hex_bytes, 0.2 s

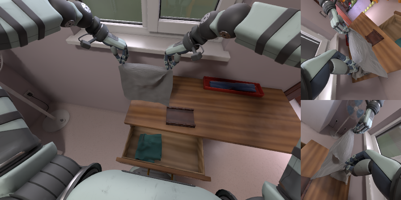R 88 328 401, 0 100 -2, -86 1 50, 0, tips 13 39 103, 21 47 106, 4 49 107, -11 40 102. L -129 326 441, 0 100 -1, -98 -1 -18, 0, tips 13 -34 106, 18 -45 106, 5 -46 107, -11 -38 102. Base. Head 10 55. Camera 1413, 0 82 57, 100 0 0

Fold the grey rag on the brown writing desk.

80A8297FF800800800FFF8008008008008008008008008008008008008097D97FC800800800FFF800800800800800800800800800800800800800800800800800
